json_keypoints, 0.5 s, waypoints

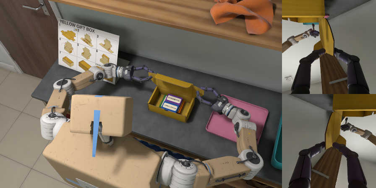R 538 -199 158, 36 93 0, -93 36 0, 15, tips 0 -15 146, 0 17 146. L 551 83 157, 23 -97 0, 97 23 -1, 16, tips 0 16 146, 0 -17 146. Base. Camera -284 -388 1397, 47 31 -83, 40 -91 -11
{"right": {"points": [494.4, -310.9, 158.6, 554.5, -205.6, 158.4, 521.8, -192.8, 158.2], "thumb": [0.0, -14.8, 146.0], "index": [0.0, 16.9, 146.4]}, "left": {"points": [522.9, 199.5, 157.5, 568.1, 86.9, 157.2, 533.0, 78.6, 157.4], "thumb": [0.0, 15.5, 145.8], "index": [0.0, -17.1, 146.1]}, "base": [0.0, 0.0, 0.000]}

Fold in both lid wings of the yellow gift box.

{"right": {"points": [495.1, -305.3, 158.7, 547.9, -197.1, 158.3, 529.2, -189.8, 158.2], "thumb": [0.0, -5.4, 146.1], "index": [0.0, 9.2, 146.4]}, "left": {"points": [523.4, 194.8, 157.2, 560.4, 80.1, 156.8, 539.9, 75.4, 156.8], "thumb": [0.0, 6.7, 146.0], "index": [0.0, -10.0, 146.1]}, "base": [0.3, -0.1, 0.000]}
